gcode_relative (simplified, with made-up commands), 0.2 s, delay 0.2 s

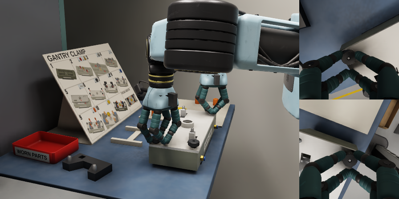R 327 -135 75, 0 0 -100, -93 -36 0, 12, tips 19 -13 128, 19 16 130, -19 5 127, -19 -5 127. L 412 153 75, 1 0 -100, -48 -88 -1, 17, tips 19 16 130, 19 -18 131, -19 -5 127, -19 5 127. Base. Camera 199 834 370, 32 -91 -26, -94 -33 0

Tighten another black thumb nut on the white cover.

T1 G91 G1 X1.1 Y-0.2 Z-0.3 A0.2 B0.0 C-5.2 S0.0
T1 M100 (index) 0.0 1.1 1.3
T2 G91 G1 X0.9 Y0.5 Z0.2 A0.0 B0.4 C-5.5 S2.5
T2 M100 (thumb) 0.9 0.9 0.5
M100 (base) -0.3 -0.2 0.0
